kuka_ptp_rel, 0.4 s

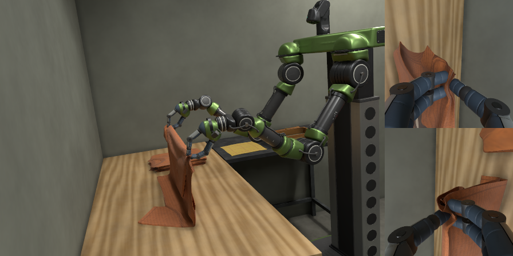R joints 19 28 105 25 -49 156, 755 -392 295, 73 -8 -68, -69 -8 -72, 0, tips 0 -6 144, 12 6 146, -12 6 146. L joints 4 34 95 20 -44 161, 822 225 295, 73 -8 -68, 66 -17 73, 0, tips 0 9 146, 12 -8 146, -12 -8 145. Torso joints 561. Base. Camera 1145 1409 646, -27 -94 -20, -95 30 -12

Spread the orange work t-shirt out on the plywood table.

R: PTP_REL {A1 1.11, A2 -7.84, A3 5.69, A4 0.99, A5 -1.07, A6 -0.84}
L: PTP_REL {A1 0.84, A2 -7.98, A3 6.56, A4 0.64, A5 -1.30, A6 -0.74}
